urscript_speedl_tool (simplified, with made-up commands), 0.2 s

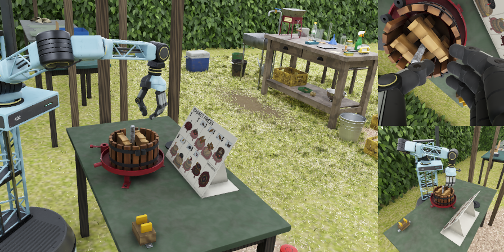R -144 612 1603, -9 99 -11, 96 6 -27, 21, tips 0 -23 175, 30 21 178, 0 20 178, -30 21 178. Base. Camera 909, 2 38 92, 100 -6 0

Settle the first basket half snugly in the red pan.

speedl(in_tool([0.049, 0.046, -0.015, 0.14, -0.15, -0.74]), a=5)
rq_move(220)
set_thumb([0.000, 0.000, 0.000])
set_index([0.000, 0.000, 0.000])
set_middle([0.000, 0.000, 0.000])
set_ring([0.000, 0.000, 0.000])
set_base([0.000, 0.000, 0.00])
